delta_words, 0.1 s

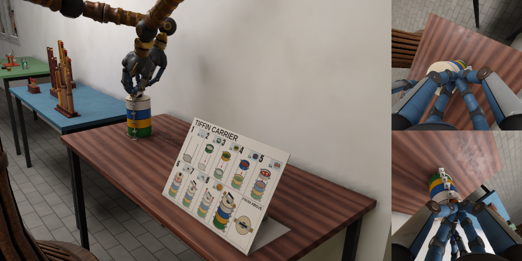R -265 354 1499, -29 90 33, -59 -44 68, 0, tips 0 -8 177, 11 2 179, -1 10 179, -12 0 180. L -243 359 1629, -42 90 -13, -32 -1 95, 10, tips 0 17 178, 10 0 179, 1 -13 179, -6 1 174. Base. Camera 581, 0 34 94, 100 0 0

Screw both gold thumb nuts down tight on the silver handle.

R down 4 cw 11t500509495i480498488m501480488r522500487 L down 2 near 1 tipaway 0 close 10t500498499i495498497m500505498r496498502 B500500500
